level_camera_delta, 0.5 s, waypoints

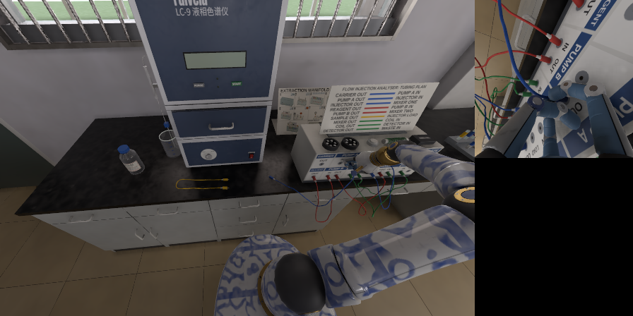R 531 605 505, -3 88 47, -6 -47 88, 15, tips 0 28 101, 7 -4 125, -9 -4 125. Base. Head -5 47. Camera 748, 0 73 68, 100 0 0

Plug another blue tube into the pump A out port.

R500500495499500500498t500500500i484504491m516503491 B500500500
